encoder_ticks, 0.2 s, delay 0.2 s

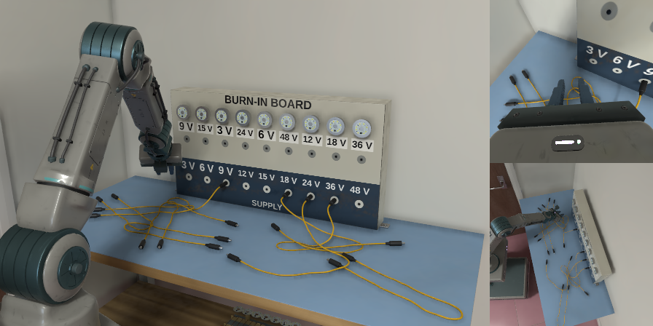R joints -19 33 15 102 89 4 -103, 616 374 115, 52 52 -68, 70 -71 0, 26. Torso joints 430. Base. Camera -253 -696 545, 72 63 -29, 66 -75 -2
1832,2419,2220,3213,3059,2092,873,26,430,0,0,2048

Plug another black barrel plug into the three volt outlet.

1675,2505,2086,3063,2771,2287,1089,26,430,0,0,2048
